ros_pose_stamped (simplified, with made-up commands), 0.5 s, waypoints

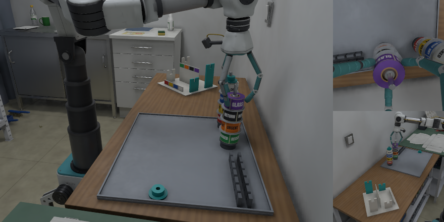R 696 -348 178, 8 9 -99, 57 81 12, 58, tips 0 -35 199, 30 17 199, -32 18 200. Base. Camera 604 -1086 466, -14 90 -42, 99 16 1
pose: {position: {x: 0.6965, y: -0.3485, z: 0.1779}, orientation: {x: 0.301, y: 0.952, z: 0.056, w: 0.025}}
gripper: {position: 0.0579}
thumb: {thumb_x: 0.0000, thumb_y: -0.0351, thumb_z: 0.1990}
index: {index_x: 0.0297, index_y: 0.0174, index_z: 0.1995}
middle: {middle_x: -0.0317, middle_y: 0.0183, middle_z: 0.1995}
base: {forward: 0.0000, left: 0.0000, turn_left: 0.000}

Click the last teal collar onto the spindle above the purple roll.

pose: {position: {x: 0.6956, y: -0.3491, z: 0.1922}, orientation: {x: 0.301, y: 0.952, z: 0.056, w: 0.025}}
gripper: {position: 0.0696}
thumb: {thumb_x: 0.0000, thumb_y: -0.0411, thumb_z: 0.1999}
index: {index_x: 0.0353, index_y: 0.0206, index_z: 0.1995}
middle: {middle_x: -0.0360, middle_y: 0.0205, middle_z: 0.1995}
base: {forward: 0.0000, left: -0.0001, turn_left: 0.000}
